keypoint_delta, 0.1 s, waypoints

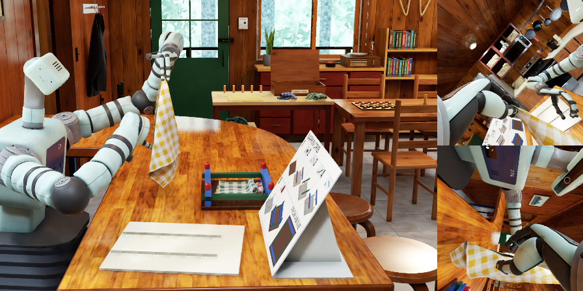R -231 414 1671, 43 58 69, -70 -26 66, 30, tips 13 18 105, 18 60 105, 3 60 105. L -173 226 1778, 1 85 -52, -2 52 85, 0, tips 12 -38 104, 18 -41 105, 4 -34 103. Base. Camera 1626, 0 24 97, 100 0 0

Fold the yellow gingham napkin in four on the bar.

R498505503497490512499496502t500500500i500500500m500499499 L501499499t505474486i496521488m501505496 B500500500
